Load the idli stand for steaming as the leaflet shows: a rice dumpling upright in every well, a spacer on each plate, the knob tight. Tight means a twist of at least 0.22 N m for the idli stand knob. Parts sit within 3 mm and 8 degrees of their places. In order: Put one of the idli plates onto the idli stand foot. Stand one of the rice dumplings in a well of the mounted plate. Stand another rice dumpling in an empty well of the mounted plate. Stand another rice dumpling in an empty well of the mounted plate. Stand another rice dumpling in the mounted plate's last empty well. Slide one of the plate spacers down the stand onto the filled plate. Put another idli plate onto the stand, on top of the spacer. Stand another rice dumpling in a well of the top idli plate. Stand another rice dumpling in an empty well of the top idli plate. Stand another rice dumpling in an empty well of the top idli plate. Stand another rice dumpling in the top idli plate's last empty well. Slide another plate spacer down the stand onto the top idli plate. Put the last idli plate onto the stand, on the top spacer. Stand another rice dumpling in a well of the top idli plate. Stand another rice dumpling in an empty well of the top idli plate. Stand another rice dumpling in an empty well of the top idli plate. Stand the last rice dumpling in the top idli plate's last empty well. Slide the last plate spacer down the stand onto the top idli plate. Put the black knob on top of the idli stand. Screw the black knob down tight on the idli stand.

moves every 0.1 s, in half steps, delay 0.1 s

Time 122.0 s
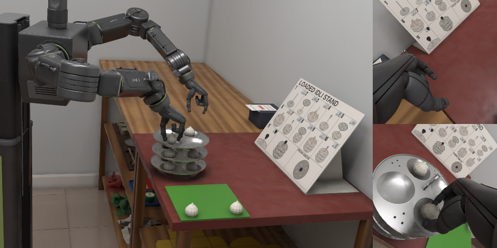C519 R503643620500600500597500526019t513517605i513559605m506537556r491535549l482534545e442584550 L524648713497597476400500510027t513488604i513434605m505464563r492466556l482467550e455580781

R500492500t500498500i500502500
R498480501t500497500i500503500
R498468501t500492500i500509500m500499503r500500502l500500501
R498458501t500489500i500512500m500499504l500500502e496478501
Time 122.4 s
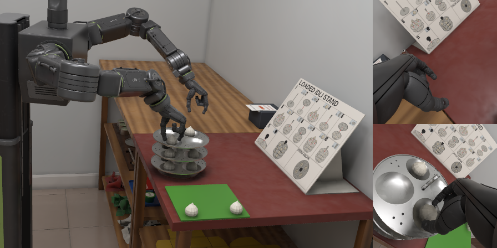C519 R503640620500600500597500526024t513513605i513563605m506537556r491535550l482534545e441583550 L524648713497597476400500510027t513488604i513434605m505464563r492466556l482467550e455580781

R505464480t500492500m500500505l500500503
R519484442i500506500m500500504r500500502
R530508404
R537528379r500500502l500500501
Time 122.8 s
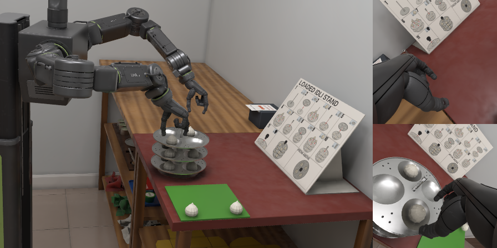C519 R505637613499600500597500526037t513505605i513573605m506537562r491535552l481534548e436583548 L524648714497597476400500510027t513488604i513434605m505464563r492466556l482467550e455580781

R539538370
R540544367r500500502
R538548368498492499500l501500501
R534550369498476499500
